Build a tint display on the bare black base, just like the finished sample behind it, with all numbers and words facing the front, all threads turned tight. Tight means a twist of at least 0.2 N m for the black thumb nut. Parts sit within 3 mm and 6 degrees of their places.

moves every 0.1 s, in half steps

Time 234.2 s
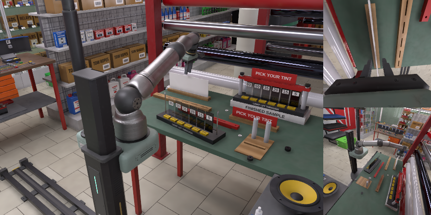C526 R536642675486598510437499422030e512583583

Re491518513
R502500501
hold
hold
R503512502
R508530503
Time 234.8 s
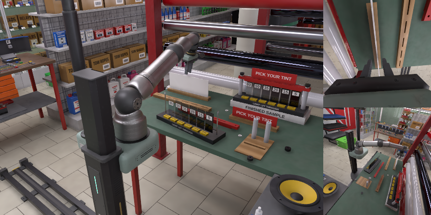C526 R536642675486599510437500422030e511586585

R508544503
R504544500
R500532500
R500514500
hold
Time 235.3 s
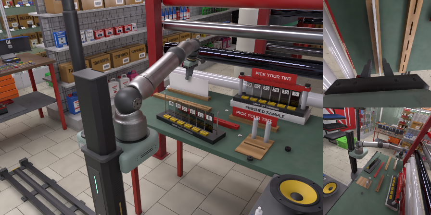C526 R537652676486599510437500422030e513590585

R500500500500498500470
hold
hold
hold
hold
hold
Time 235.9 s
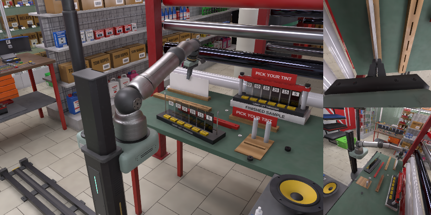C526 R537652676486599510438500422003e513590585

R500482500
R500462500
R500438496
R500424486500502500500
R499424464
